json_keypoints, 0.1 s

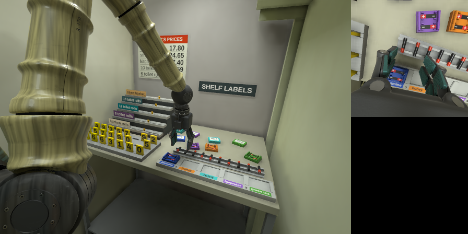R 424 -586 914, 12 -9 -99, -62 -78 0, 65. Camera -212 -368 1249, 92 -26 -30, -26 -96 4
{"arm": {"points": [410.1, -575.0, 1032.9, 451.0, -552.5, 914.5, 397.9, -619.2, 914.1]}}

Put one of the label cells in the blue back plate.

{"arm": {"points": [421.5, -598.9, 1023.3, 458.2, -598.9, 906.9, 429.9, -634.4, 906.8]}}
